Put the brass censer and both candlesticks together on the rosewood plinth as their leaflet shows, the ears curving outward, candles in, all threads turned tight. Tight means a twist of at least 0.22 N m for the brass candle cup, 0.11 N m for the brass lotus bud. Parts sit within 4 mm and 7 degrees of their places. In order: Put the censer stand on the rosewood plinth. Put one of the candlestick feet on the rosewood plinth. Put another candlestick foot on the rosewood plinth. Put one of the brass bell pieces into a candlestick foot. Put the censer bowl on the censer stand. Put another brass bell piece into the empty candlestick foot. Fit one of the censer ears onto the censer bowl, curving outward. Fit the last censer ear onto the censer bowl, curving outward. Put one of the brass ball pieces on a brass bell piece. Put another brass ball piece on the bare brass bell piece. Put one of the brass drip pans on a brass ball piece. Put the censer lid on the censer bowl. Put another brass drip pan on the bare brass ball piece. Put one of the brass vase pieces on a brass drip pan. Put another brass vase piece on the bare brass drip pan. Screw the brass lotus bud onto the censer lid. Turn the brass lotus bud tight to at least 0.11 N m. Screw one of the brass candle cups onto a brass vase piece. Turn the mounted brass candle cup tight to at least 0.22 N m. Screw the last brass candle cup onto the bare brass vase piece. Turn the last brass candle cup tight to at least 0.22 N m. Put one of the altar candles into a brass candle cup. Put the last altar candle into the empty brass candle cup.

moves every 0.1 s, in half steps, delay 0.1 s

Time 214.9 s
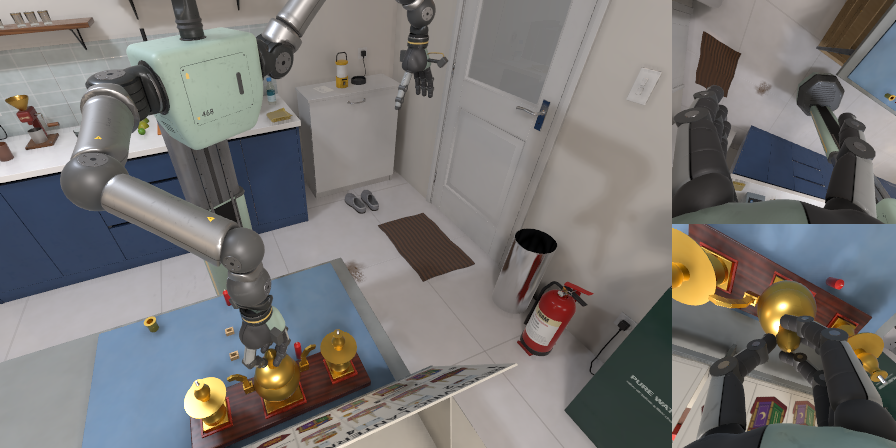C539 R463671356500600500569500572026t500483644i523505646m500526646r477499644e398573381 L562593528500600500432500427126t500576645i523426647m500426647r477426647e506504579

R497498507500610498500e506500499
R497500507500610500500
R499500506502606500500e509506502
R500500508502608500500e511498502
R502498508500608498500e504498501
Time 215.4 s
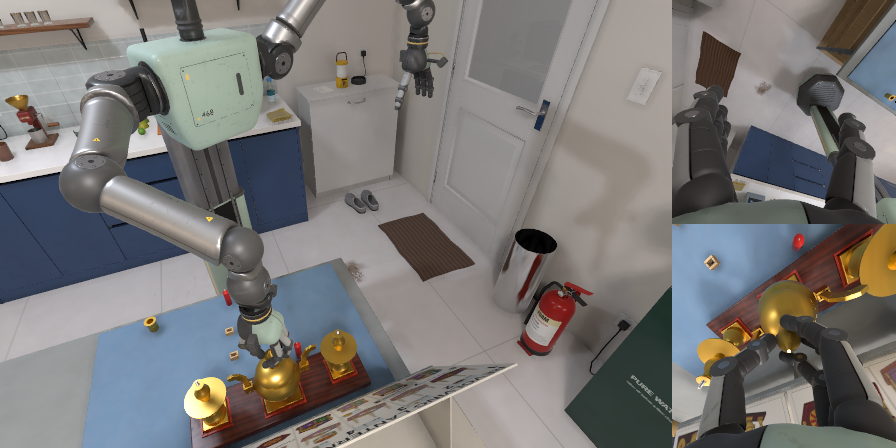C539 R462672357500600501596500472026t500483644i523505646m500526646r477499644e397573381 L562593528500600500432500427126t500576645i523426647m500426647r477426647e506504579

R501498506498608500500e505500505
R501500506500608500500e509502504
R503500505500606500500
R503498504500594500500
R502498502500578500500t500508497i500499500m500489497
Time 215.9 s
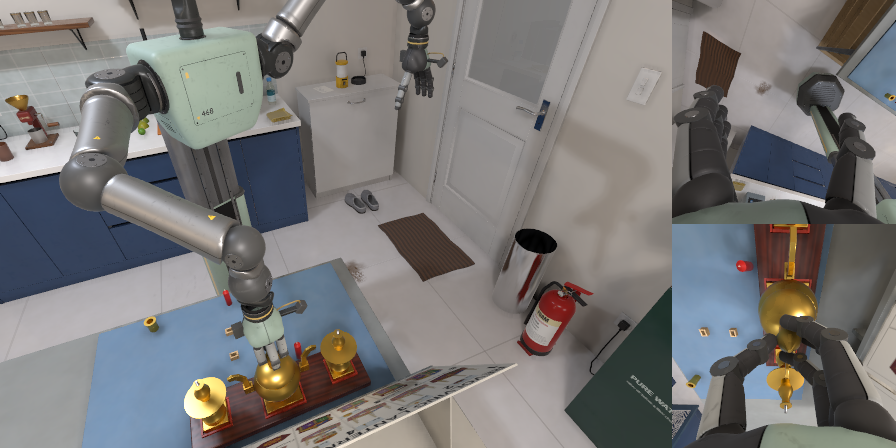C539 R463672359500600500529500404026t500483644i523505646m500527647r477499644e398575381 L562593528500600500432500427126t500576645i523426647m500426647r477426647e506503580

R500500502500546500500
Rt500507498i500501500m500490498r500500501
Rt500505498r500501501
Rt500507498r500500501
Rt500504499m500493498
Rt500501500m500497500
